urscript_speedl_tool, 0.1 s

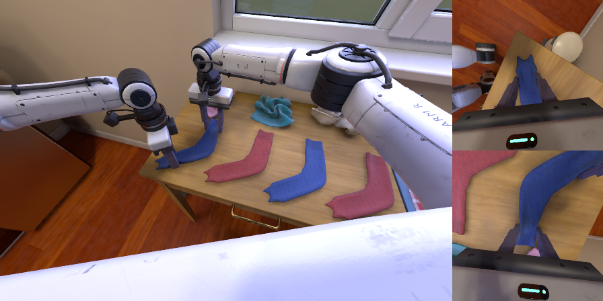R -48 443 416, 0 100 0, -97 0 26, 45. L -176 443 277, 0 100 0, -36 0 93, 45. Base. Head -8 55. Camera 1275, 0 82 57, 100 0 0

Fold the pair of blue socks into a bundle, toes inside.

speedl(in_tool([0.008, -0.004, 0.010, 0.00, 0.00, 0.00]), a=5) # right
rq_move(172) # right
speedl(in_tool([0.002, -0.004, 0.000, 0.00, 0.00, 0.00]), a=5) # left
rq_move(171) # left
set_base([0.000, 0.000, 0.00])
set_head([0.00, 0.00])
